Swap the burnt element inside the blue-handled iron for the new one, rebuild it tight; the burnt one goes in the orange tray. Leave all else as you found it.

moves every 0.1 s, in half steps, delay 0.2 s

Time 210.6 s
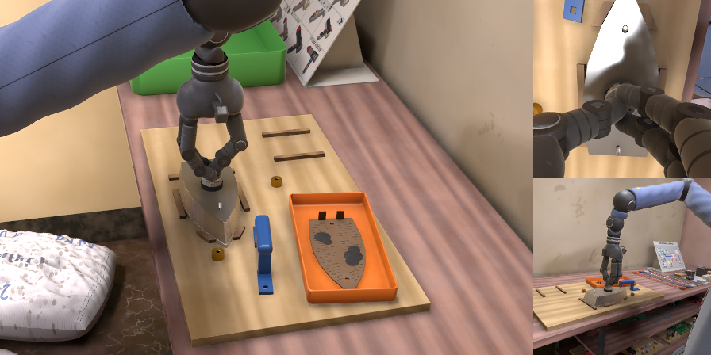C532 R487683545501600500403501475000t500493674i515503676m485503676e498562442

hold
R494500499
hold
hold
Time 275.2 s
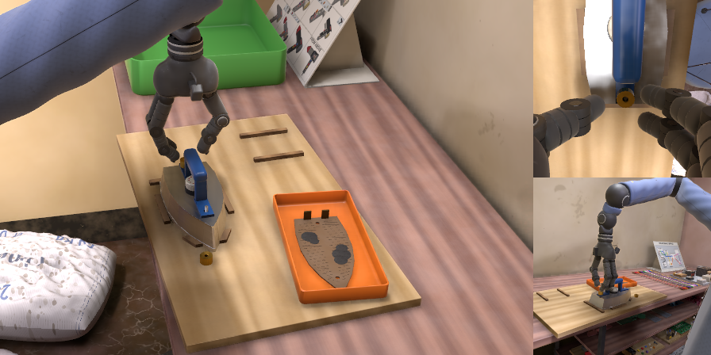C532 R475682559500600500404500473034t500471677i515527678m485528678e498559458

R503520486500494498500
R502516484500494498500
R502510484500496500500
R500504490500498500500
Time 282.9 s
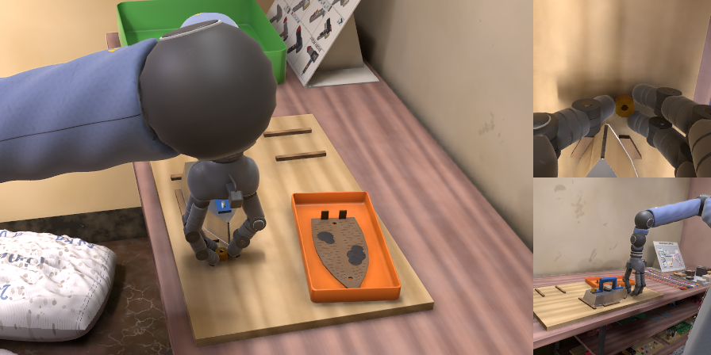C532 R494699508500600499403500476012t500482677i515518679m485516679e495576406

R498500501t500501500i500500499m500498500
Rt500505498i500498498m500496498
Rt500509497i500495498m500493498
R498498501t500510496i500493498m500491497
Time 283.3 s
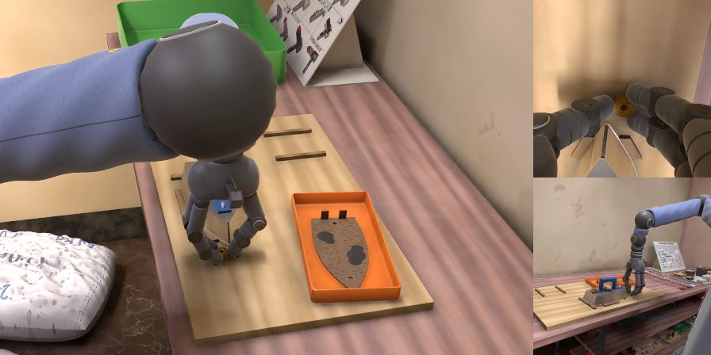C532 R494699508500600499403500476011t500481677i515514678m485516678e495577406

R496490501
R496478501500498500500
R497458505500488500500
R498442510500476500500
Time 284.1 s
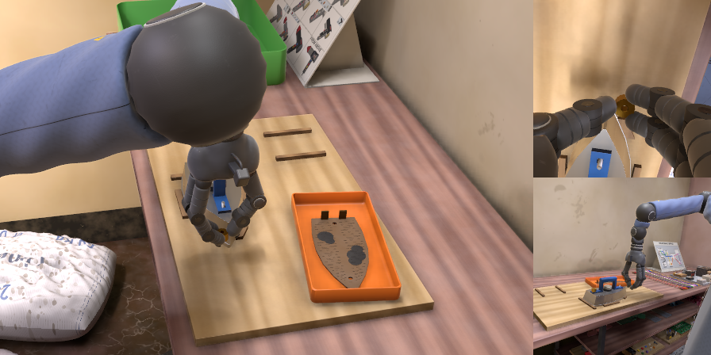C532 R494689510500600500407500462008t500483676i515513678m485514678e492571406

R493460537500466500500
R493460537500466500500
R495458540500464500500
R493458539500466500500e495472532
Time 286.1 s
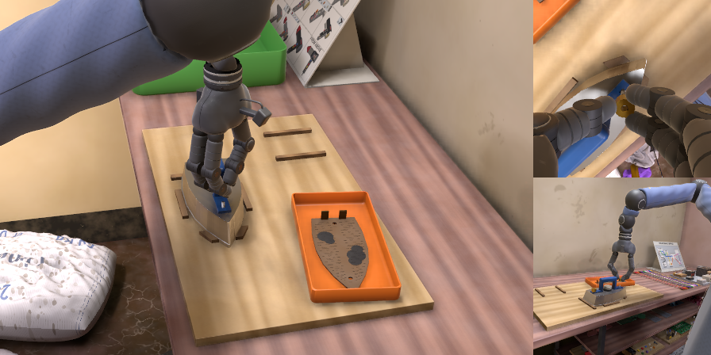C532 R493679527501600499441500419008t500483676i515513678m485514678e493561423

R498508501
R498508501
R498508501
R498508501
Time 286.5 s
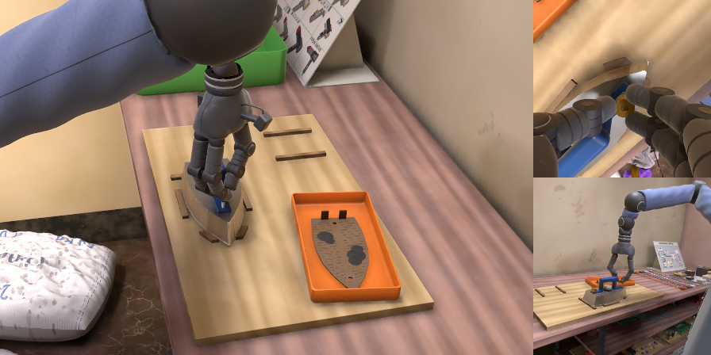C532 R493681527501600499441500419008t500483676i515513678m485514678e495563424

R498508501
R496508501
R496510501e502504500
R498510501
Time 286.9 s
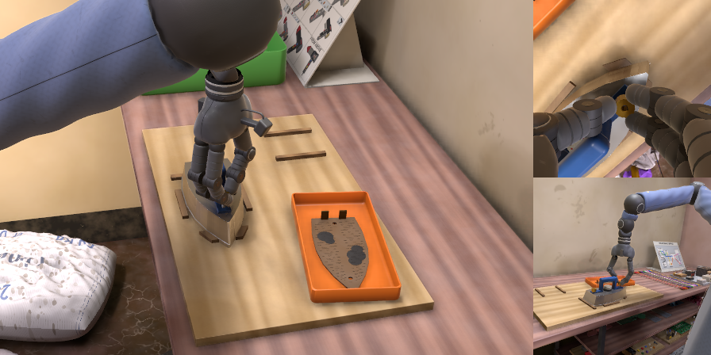C532 R494684527501600499441500419008t500483676i515513678m485514678e496564424

R498508501
hold
R498496501
hold
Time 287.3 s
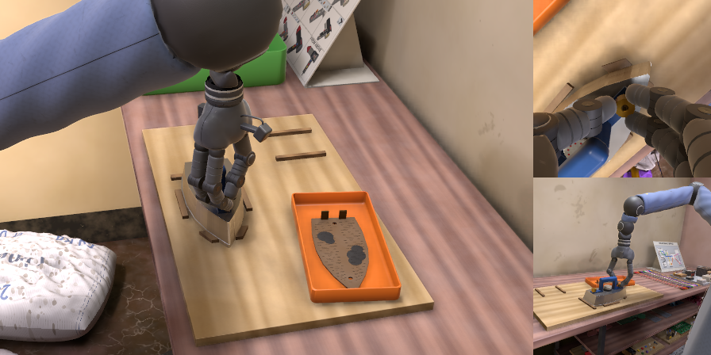C532 R494686527501600499441500419008t500483676i515513678m485514678e496564425

R498498501
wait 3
R498498501500534500500
R498498500500570500500
R498498500500586500500e506514493
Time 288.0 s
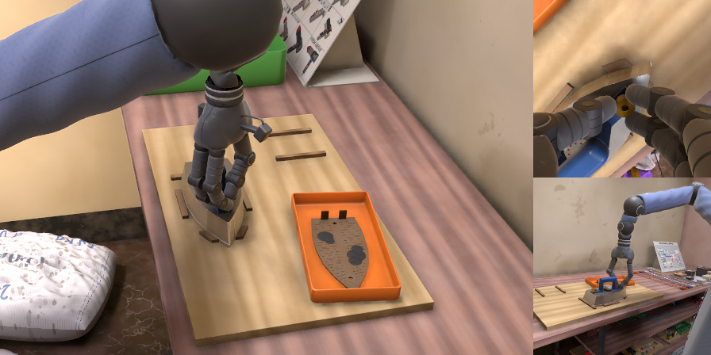C532 R494686527501600499440500420008t500483676i515513678m485514678e496564425

R498498500500582500500
R498498500500554500500
hold
hold
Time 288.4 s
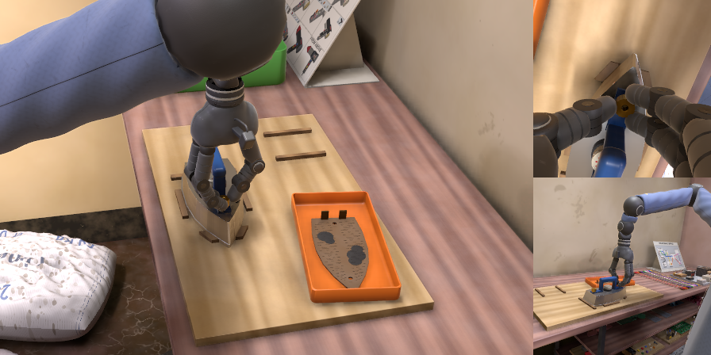C532 R494686527500600499406500466008t500483676i515512678m485514678e497567424

hold
Rt500504499i500497499m500496499
R498498501500498498500t500501500i500499500m500499500
Rt500498500i500502500m500501500
R495498503t500497500i500503500m500503500
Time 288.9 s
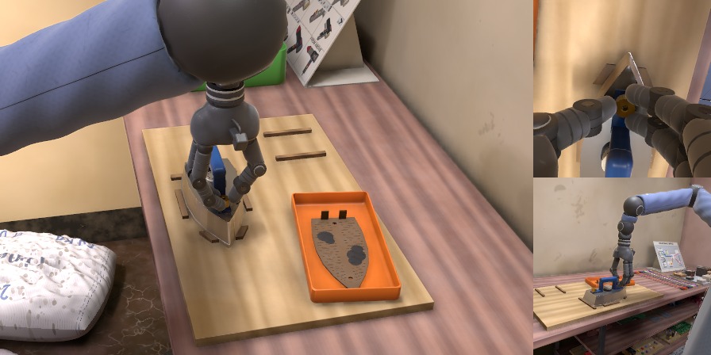C532 R494686527500600499405500469008t500483676i515513678m485514678e497567424

R477500517500506502500t500496500i500504500m500504500e504498511
R461500526501512502500t500492500i500511500m500510500e506498520
R467500511502510500500t500489500i500515500m500511500e501502502
R483498486t500490499i500511500
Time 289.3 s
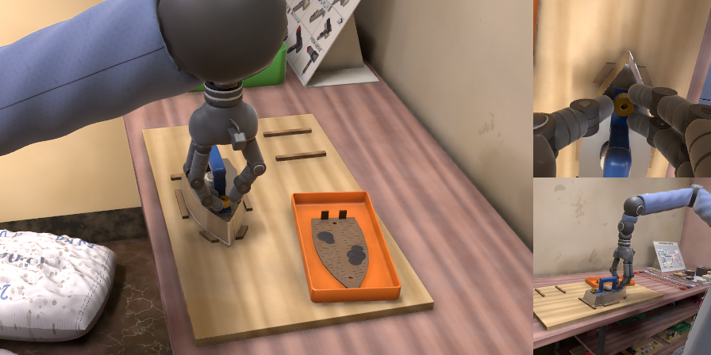C532 R491686529500600499404500471017t500477677i515516678m485518678e497566427

R498498467t500494500i500505500
R505498462t500498500
R510498465t500503499i500499500
R511498478t500505499
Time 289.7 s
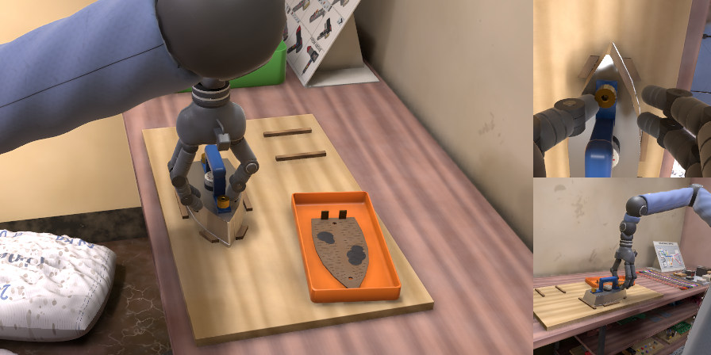C532 R489686526500600500403500474042t500463677i515528678m485527678e496567421

R514496510t500505500
R514496538t500505500
R494498550e511490548
R472498539t500502500
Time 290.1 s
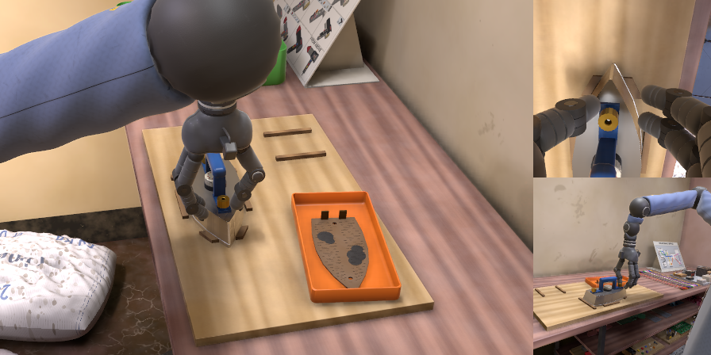C532 R491686523500600501403500474037t500468676i515528678m485528678e496568419

R471496510
R486496482
R498498467
R504500464
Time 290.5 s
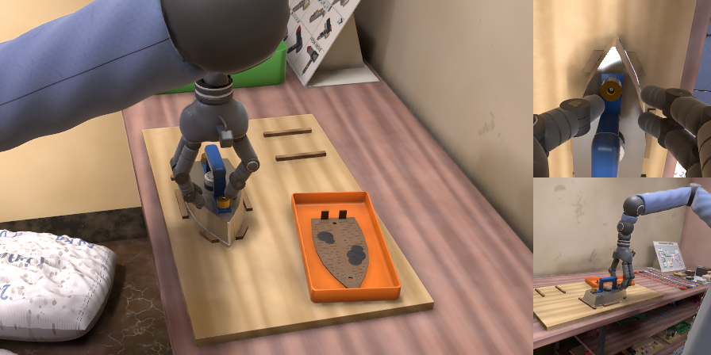C532 R489686530500600500403500475034t500471676i515527678m485528678e497566427

R506500465t500506499
R508498475t500508499
R513496507t500508499
R515496539t500503499e510494537
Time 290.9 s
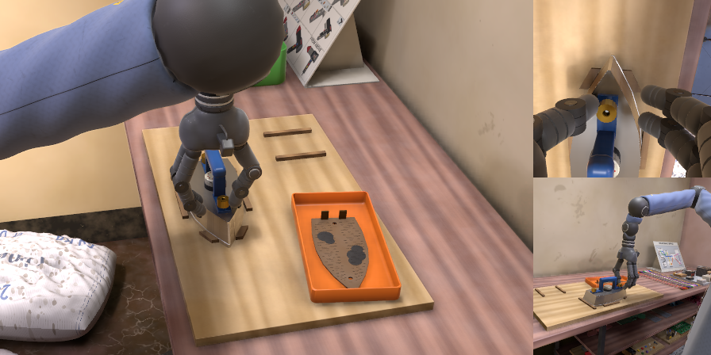C532 R490686522500600500403500474037t500468677i515527678m485528678e496568418

R494498550t500499500e511490550
R472498541e508494537
R471498510e503502505
R486496480e495506476
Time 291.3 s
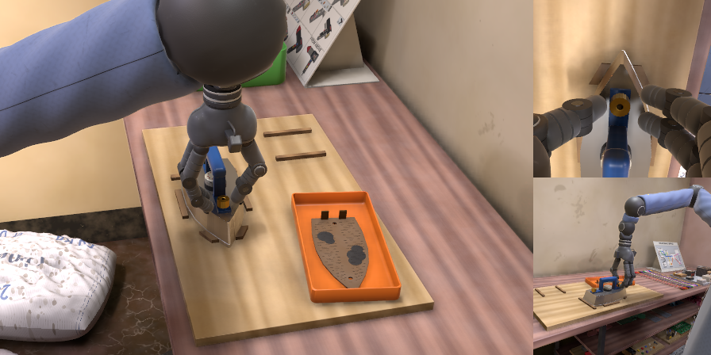C532 R492686528500600500403500474032t500473676i515527678m485528678e497566425

R498498465
R504500464
R508498467t500505499
R510498476
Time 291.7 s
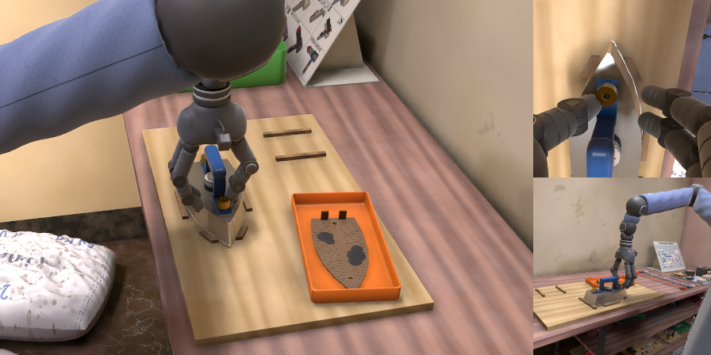C532 R489686527500600500403500474038t500467678i515527678m485528678e496566423

R513498505t500506498
R514498536
R494498550t500501500e513492548
R472498541t500499501e507490539
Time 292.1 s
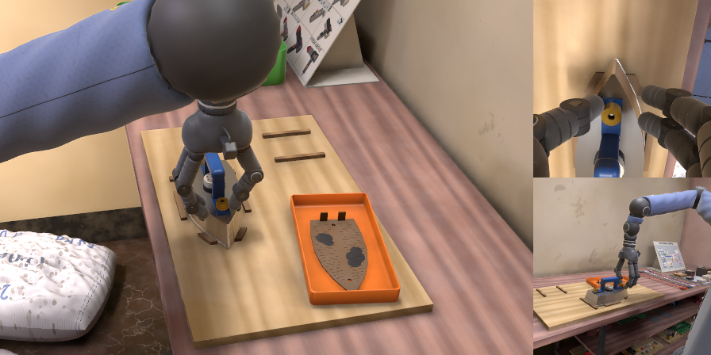C532 R492686524500600501403500474033t500472676i515527678m485528678e497568421

R471496510t500498501
R484496482
R498498467
R506498466
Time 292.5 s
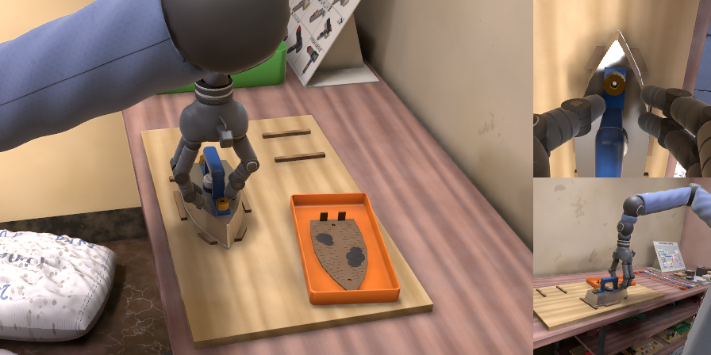C532 R489686530500600500403500475034t500471677i515527678m485528678e497566427

R510498467t500503499
R510498476t500505499
R513498507t500505499
R514498538t500504499e510494537
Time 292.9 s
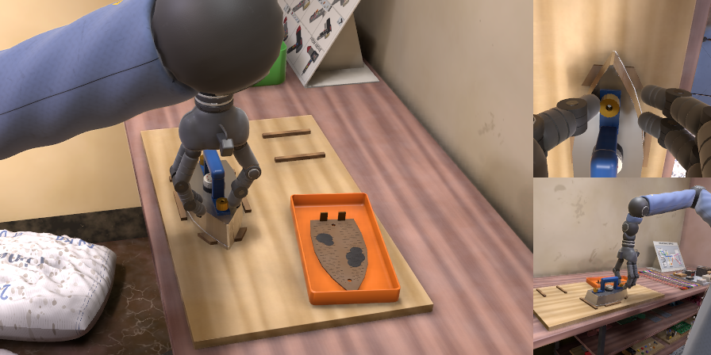C532 R490686523500600500403500474038t500467677i515527678m485528678e496568419

R494498550t500501500
R472496541t500499500
R471496510
R486498482
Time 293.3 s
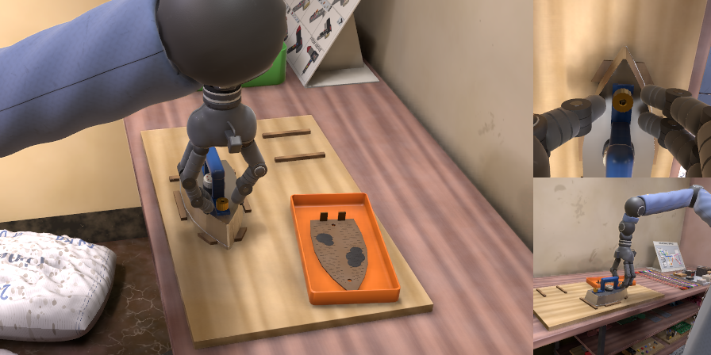C532 R491686529500600500403500474033t500472676i515527678m485528678e497566426

R498498465
R504498466
R507498469
R509498478t500505499
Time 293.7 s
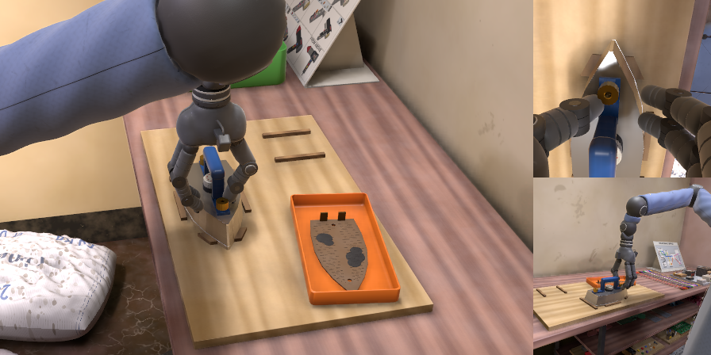C532 R489686526500600500403500474038t500467677i515527678m485528678e496567421

R515496506t500506499e501500504
R514496536e510494537
R494498550t500501500e513492548
R472500541t500499500e509496539
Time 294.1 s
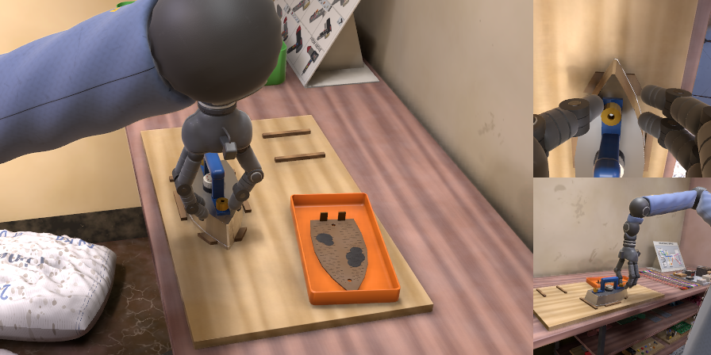C532 R492686524500600500403500474033t500472677i515527678m485528678e497567422

R471498510
R484496482
R498496467
R506498466
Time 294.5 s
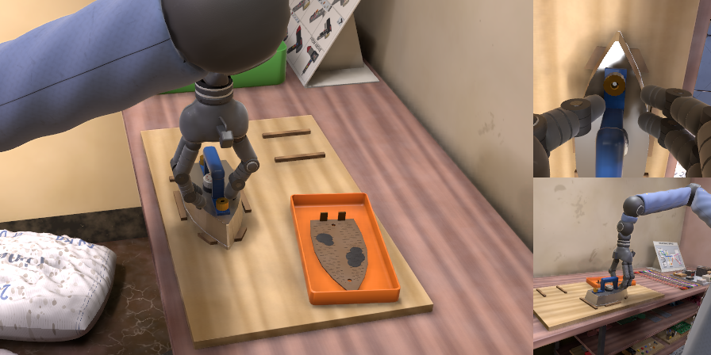C532 R489686530500600500403500475034t500471677i515527678m485528678e497566427

R509498469
R509498478t500505499
R513498505t500505499
R516498535t500504499e509496533
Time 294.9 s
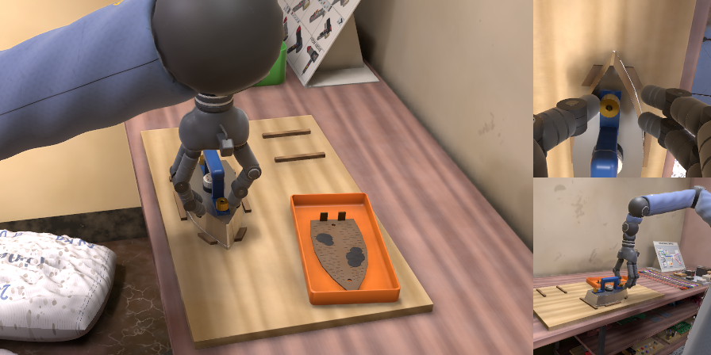C532 R490686523500600500403500474037t500468677i515527678m485528678e496568418

R512498536t500501500
Rt500499500
hold
hold
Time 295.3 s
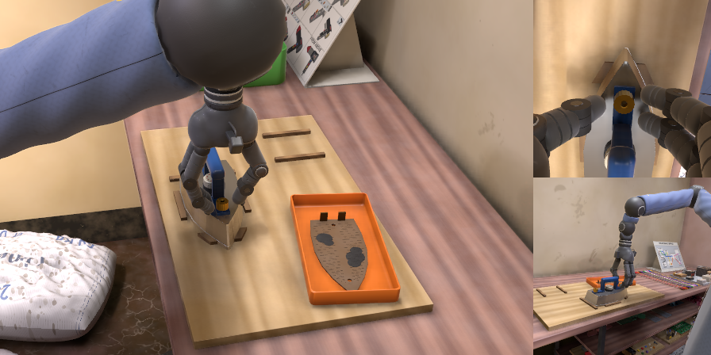C532 R493686527500600500403500474033t500472676i515527678m485528678e497567423

hold
R479498511
R463498516
R469498503
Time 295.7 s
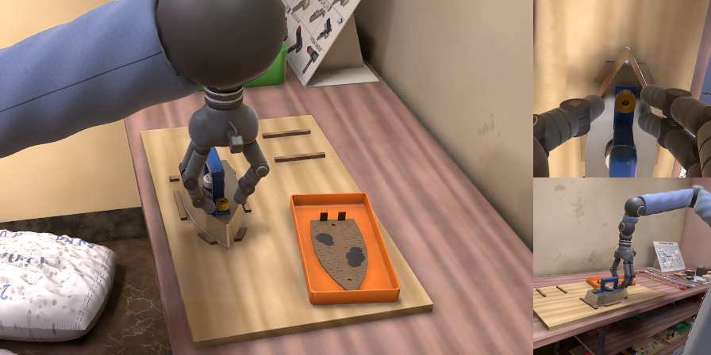C532 R493686527500600500403500475034t500471676i515527678m485528678e497567423

R486498480
R500498467
R505498462t500502500
R506498466t500506499
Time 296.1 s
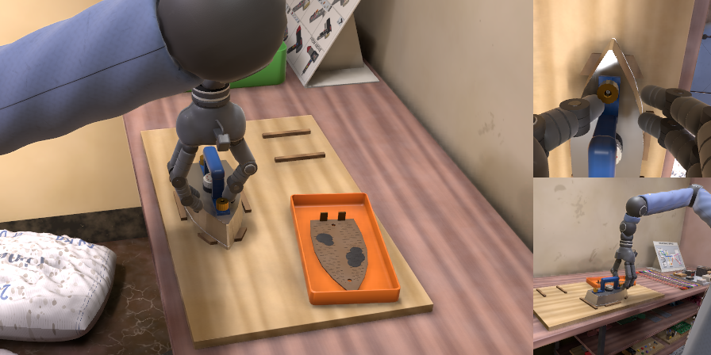C532 R488686527500600500403500474036t500469677i515527678m485528678e497567423

R508498475t500507499
R515498508t500507499e503498507
R515498539t500502500
R494498550t500499500
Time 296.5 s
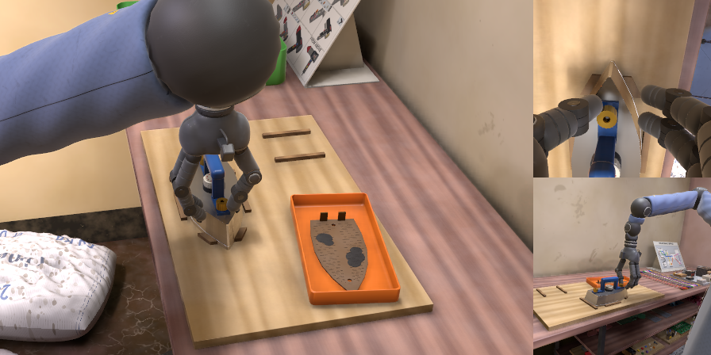C532 R490686520500600501403500474035t500470677i515527678m485528678e495569416

R470498538
R471496510
R484496482
R498498467
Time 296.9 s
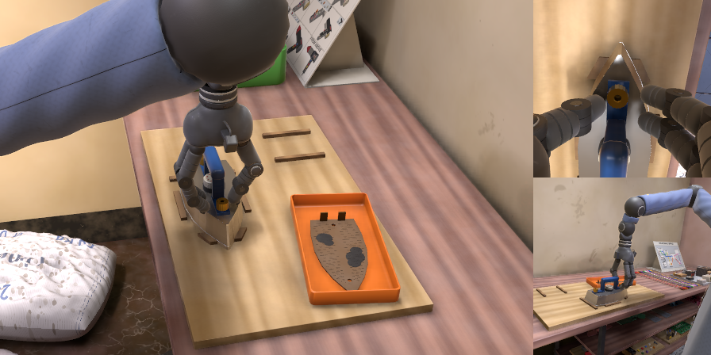C532 R490686528500600500403500475033t500472677i515527678m485528678e497567425

R504500464
R508500467t500507499e490508463
R510498476t500508498
R513496507t500507498
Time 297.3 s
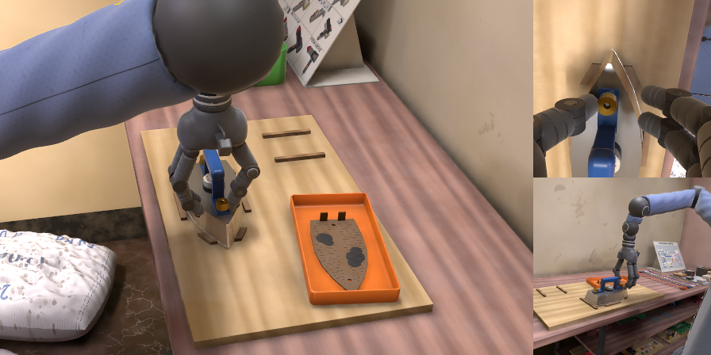C532 R489686523500600500403500474040t500465678i515527678m485528678e496568419

R514498536t500502500
R494498550t500499501
R472498541
R471496510
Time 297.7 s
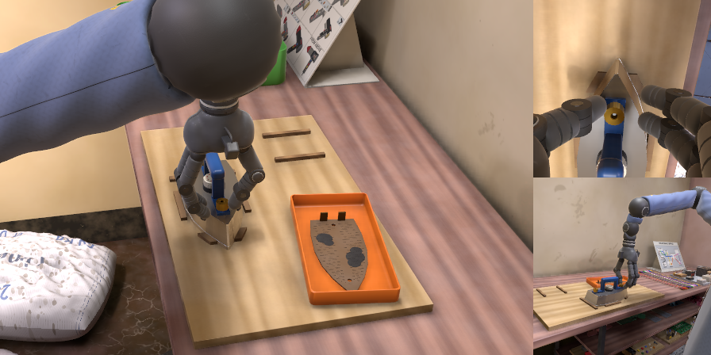C532 R492686524500600500403500474032t500473676i515527678m485528678e496568420

R484496480t500499500
R498498467e491506461
R504500464e489506460
R508500467t500506498
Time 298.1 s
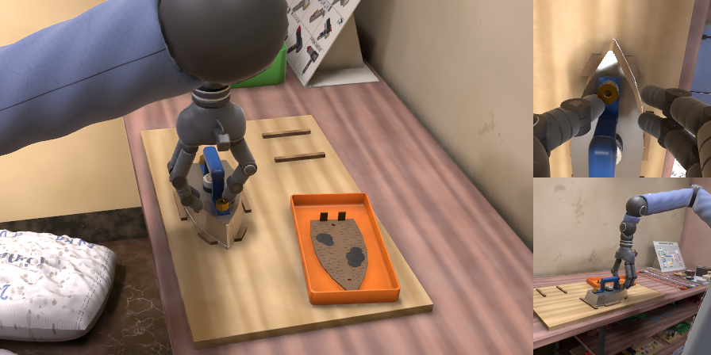C532 R488686527500600500403500474036t500469678i515527678m485528678e497567423

R510498476t500508498
R513496505t500507498
R514498536t500502500
R494500550t500499500
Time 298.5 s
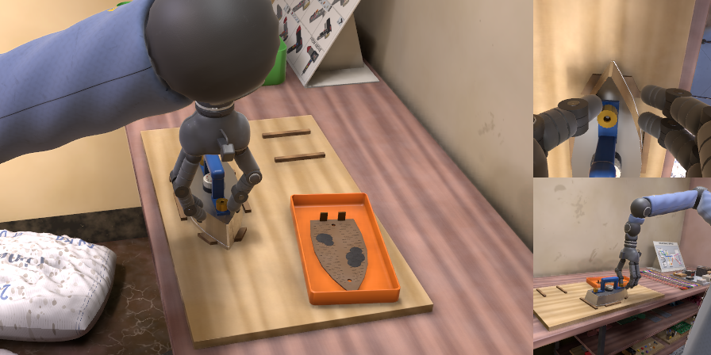C532 R491686520500600501403500474034t500471676i515527678m485528678e495568417

R472498541t500498501
R471496510
R484496482e493500478
R498498467
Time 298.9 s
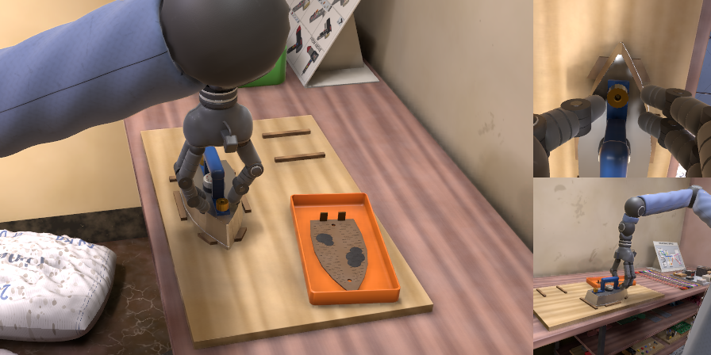C532 R489686529500600500403500474034t500471676i515527678m485528678e497567425

R504498464
R508500465t500507498
R510498476t500508498
R515498508t500507498
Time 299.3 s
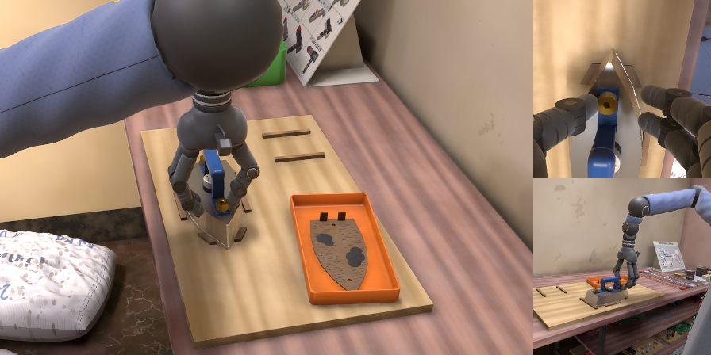C532 R489686523500600500403500474040t500465678i515527678m485528678e496567419

R514496538t500502500
R494498550t500499500
R470498538t500498501e507490539
R471498510
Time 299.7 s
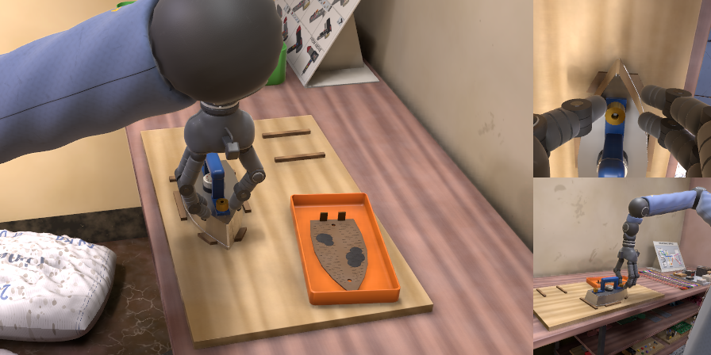C532 R492686524500600500403500474032t500473676i515527678m485528678e497568420

R484496482
R498496467
R505498462
R508500465t500506498
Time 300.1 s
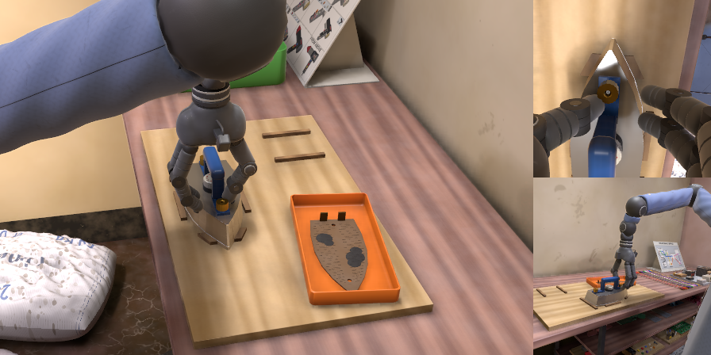C532 R488686526500600500403500474038t500467678i515527678m485528678e496567421

R510498476t500508498
R515496508t500507498
R514496538t500502500e510494537
R494498550t500499500
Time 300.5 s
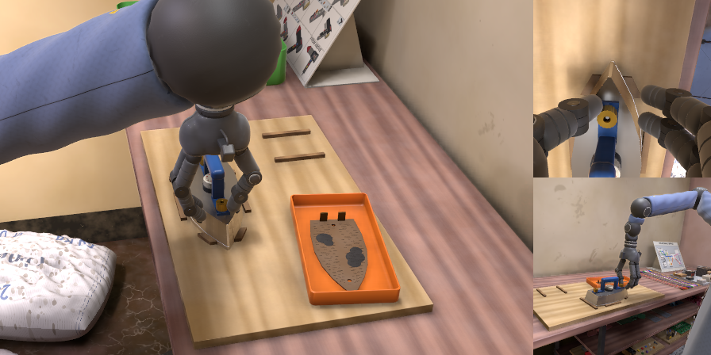C532 R491686520500600501403500474034t500471676i515527678m485528678e496569417

R472498541
R471498510
R484498482
R498498467
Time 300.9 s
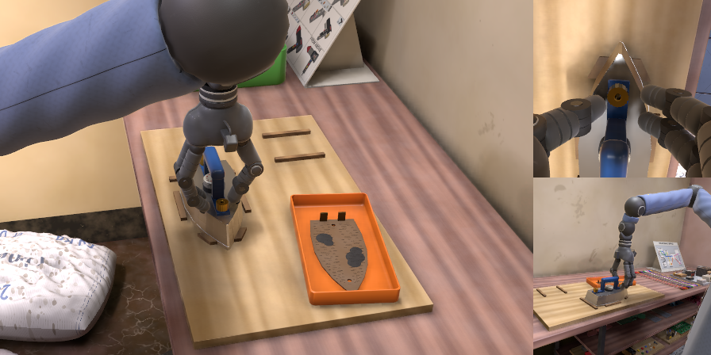C532 R490686528500600500403500474033t500472676i515527678m485528678e497567425

R504498464t500502500
R506500465t500506499
R508498475t500507499e492506473
R515498508t500507499e501498506
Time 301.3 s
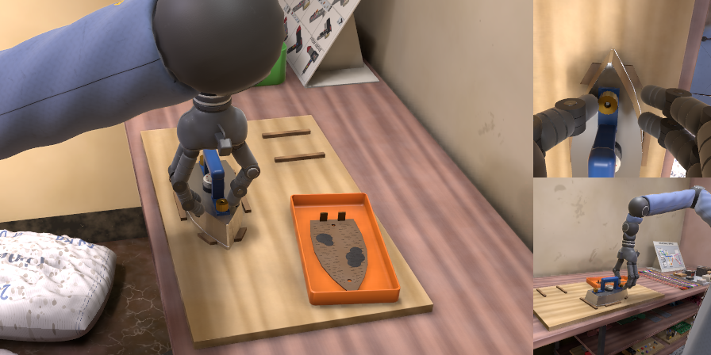C532 R489686523500600500403500474039t500465677i515527678m485528678e496568419

R515496539t500503500
R495498548t500499500
R472498539
R471498510
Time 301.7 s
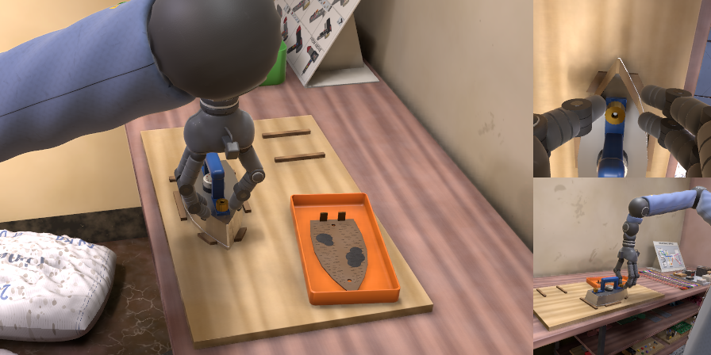C532 R492686524500600500403500474032t500473676i515527678m485528678e496568420

R484496482
R498498467
R504498464
R508500467t500506499e490508463
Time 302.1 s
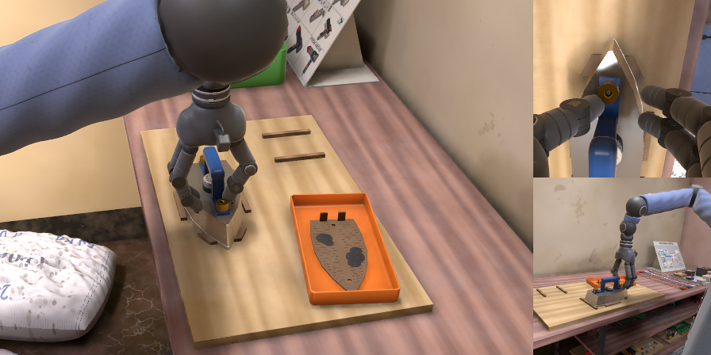C532 R488686527500600500403500474036t500469677i515527678m485528678e497567423

R510498476t500508499
R513496507t500507499
R516498535t500502500
R513500534t500499500
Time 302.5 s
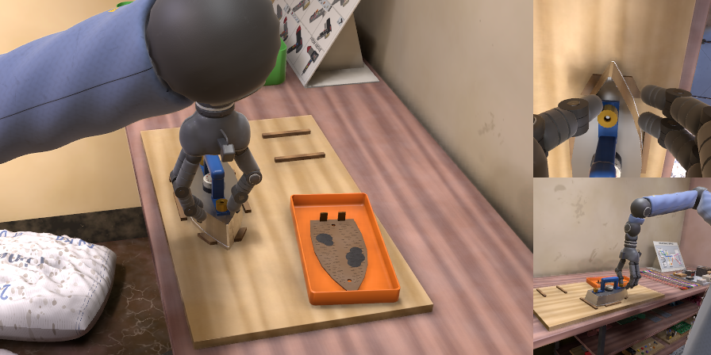C532 R491686520500600501403500474033t500471677i515527678m485528678e495568417

R505498515
hold
hold
hold
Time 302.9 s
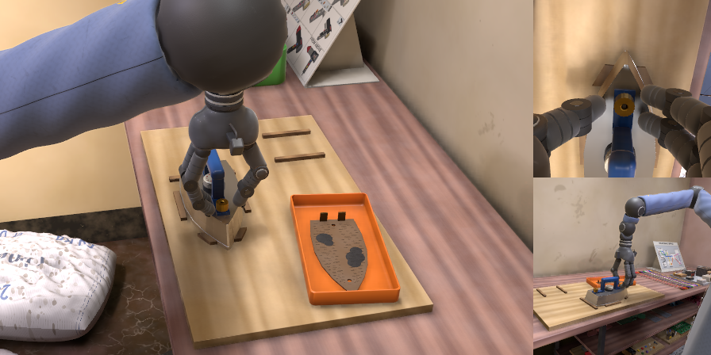C532 R493686525500600500403500474033t500472677i515527678m485528678e497568421

hold
hold
hold
hold
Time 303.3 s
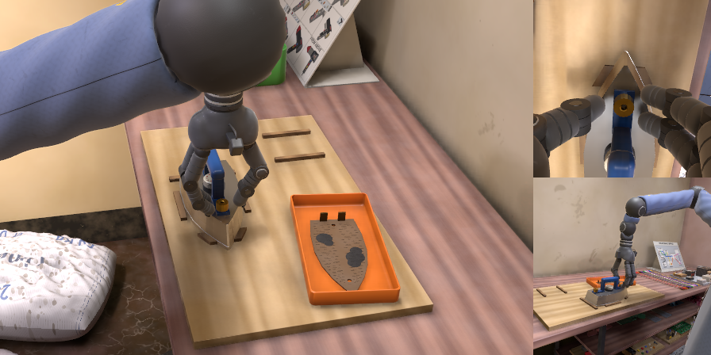C532 R493686525500600500403500474034t500471677i515527678m485528678e497568421

R479498518500502500500
R464498529
R468498513
R485498484e493500478
